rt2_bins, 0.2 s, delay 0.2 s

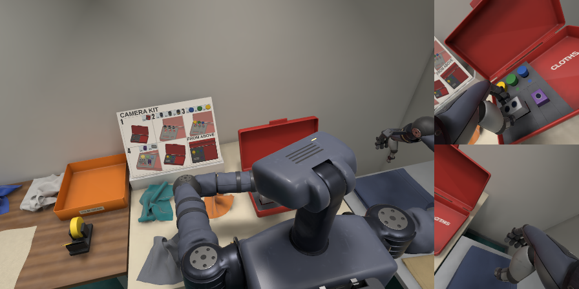R 425 -517 224, 0 0 -100, 99 -16 0, 60, tips 15 10 124, 21 84 125, 4 84 125, -13 85 122, -27 86 109. L 464 -79 75, 0 0 -100, -100 -3 0, 23, tips 15 -26 124, 24 -64 125, 7 -64 126, -10 -42 56, -22 -42 51. Base. Camera -234 217 977, 76 -11 -64, -20 -98 -7

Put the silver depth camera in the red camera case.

0 128 128 128 128 128 128 96 128 128 128 128 128 128 128 128 128 128 128 128 128 128 128 128 128 125 128 128 127 234 128 128 128 128 128 128 128 128 128 128 128 128 128 128 128 128 128 128
